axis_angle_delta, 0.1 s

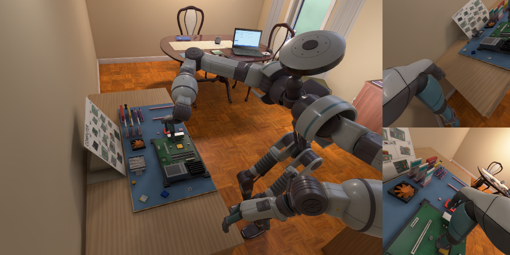R 647 -258 106, 0 5 -100, 5 -100 -5, 65, tips 22 -1 153, 22 115 155, 8 54 93. L 557 415 237, -1 1 -100, -94 34 1, 119, tips 22 14 152, 30 -130 154, 6 -130 154. Base. Camera 918 674 949, -31 -72 -63, -94 33 9

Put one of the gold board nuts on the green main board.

right position: 3.2 3.0 0.5; rotation: 0.00 0.00 1.00 4.5; gripper: 5.2; thumb: 0.0 1.0 0.0; index: 0.0 -1.1 0.0; middle: 0.0 0.0 0.0
left position: 0.0 0.0 0.0; rotation: -0.43 -0.14 0.89 0.1
